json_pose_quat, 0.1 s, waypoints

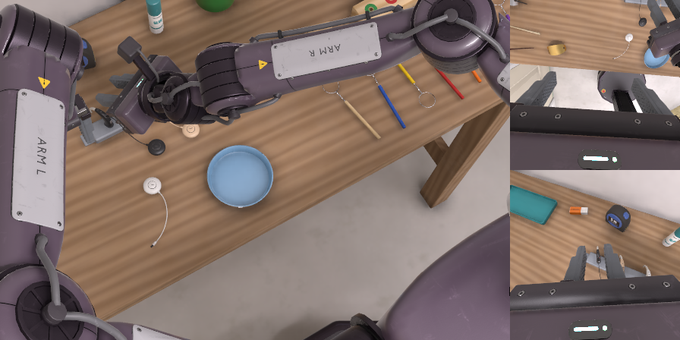R 643 199 177, 64 34 -68, 47 -88 0, 25. L 515 336 359, 0 0 -100, 0 -100 0, 110. Camera 59 342 1336, 29 -21 -93, -50 -86 4
{"right": {"position": [0.643, 0.199, 0.177], "rotation": [0.096, -0.891, -0.221, -0.386], "gripper": 0.025}, "left": {"position": [0.515, 0.336, 0.359], "rotation": [0.001, 1.000, 0.000, -0.001], "gripper": 0.110}}

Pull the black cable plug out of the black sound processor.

{"right": {"position": [0.644, 0.199, 0.134], "rotation": [0.093, -0.889, -0.225, -0.387]}, "left": {"position": [0.515, 0.336, 0.317]}}
